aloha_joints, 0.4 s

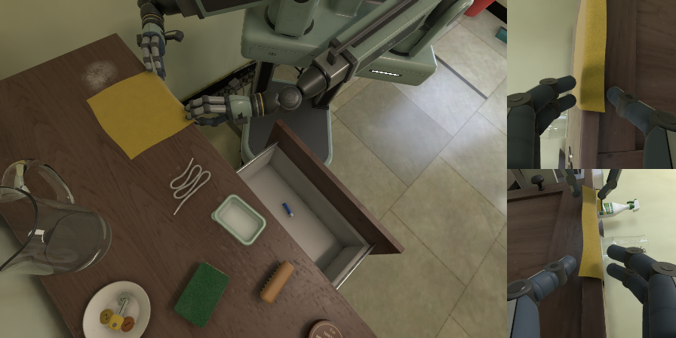R joints 93 66 29 80 -105 -111, 265 -516 215, 96 26 -4, 6 -7 100, 34, tips 0 -26 145, 12 25 146, -12 25 147. L joints -50 71 39 106 -26 -106, 386 -397 217, 24 -95 -18, -15 15 -98, 34, tips 0 26 145, 12 -25 147, -12 -25 147. Torso joints 477. Camera 726 -295 759, -37 10 -92, -7 99 14
[-0.878, 1.239, 0.039, 1.847, -0.452, -1.851, 0.27, 0.000, 0.026, 0.145, 0.012, -0.025, 0.147, -0.012, -0.025, 0.147, 1.620, 1.147, 0.029, 1.399, -1.836, -1.942, 0.27, 0.000, -0.026, 0.145, 0.012, 0.025, 0.146, -0.012, 0.025, 0.147, 0.477]

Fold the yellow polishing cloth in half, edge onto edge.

[-0.881, 1.246, 0.036, 1.835, -0.448, -1.837, 0.15, 0.000, 0.018, 0.145, 0.012, -0.017, 0.147, -0.012, -0.017, 0.147, 1.623, 1.153, 0.028, 1.400, -1.840, -1.936, 0.15, 0.000, -0.018, 0.145, 0.012, 0.017, 0.147, -0.012, 0.017, 0.147, 0.477]
